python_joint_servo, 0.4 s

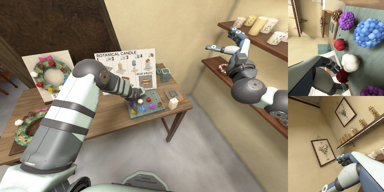R joints 143 65 44 131 -8 58 -7, 554 -207 497, 80 60 0, 55 -74 38, 81, tips 13 -10 103, 18 89 104, 3 90 105, -11 90 102. L joints 113 -5 11 87 3 23 -57, 635 108 64, 44 36 -82, -65 76 -1, 37, tips 12 -13 105, 20 -63 106, 5 -62 105, -9 -34 55. Torso joints 766. Base. Camera 131 7 674, 63 7 -77, 11 -99 0
right.servo_j([2.493, 1.126, 0.774, 2.279, -0.133, 1.017, -0.114])
right.gripper.move(0.081)
right.move_thumb(0.013, -0.010, 0.103)
right.move_index(0.018, 0.089, 0.104)
right.move_middle(0.003, 0.090, 0.105)
right.move_ring(-0.011, 0.090, 0.102)
left.servo_j([1.970, -0.086, 0.193, 1.518, 0.044, 0.405, -0.986])
left.gripper.move(0.037)
left.move_thumb(0.012, -0.013, 0.105)
left.move_index(0.020, -0.063, 0.106)
left.move_middle(0.005, -0.062, 0.105)
left.move_ring(-0.009, -0.034, 0.055)
torso.move(0.766)
base.move(0.000, 0.000, 0.000)

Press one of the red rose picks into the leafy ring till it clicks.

left.servo_j([1.959, -0.087, 0.191, 1.510, 0.041, 0.408, -0.987])
left.gripper.move(0.016)
left.move_thumb(0.013, -0.018, 0.104)
left.move_index(0.020, -0.054, 0.106)
left.move_middle(0.005, -0.055, 0.106)
left.move_ring(-0.008, -0.034, 0.055)
